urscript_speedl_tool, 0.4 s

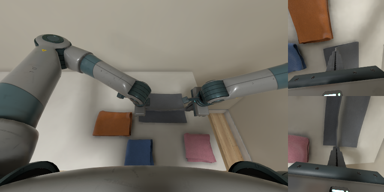R 253 576 310, 0 97 26, 2 -26 97, 3. L -18 585 314, 0 97 26, 1 -26 97, 3. Base. Head 0 55. Camera 1487, 0 82 57, 100 0 0

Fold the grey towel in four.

speedl(in_tool([-0.002, -0.056, 0.058, -0.10, 0.00, 0.00]), a=5) # right
rq_move(255) # right
speedl(in_tool([-0.002, -0.043, 0.049, -0.10, -0.02, 0.01]), a=5) # left
rq_move(255) # left
set_base([0.000, 0.000, 0.000])
set_head([0.00, 0.00])
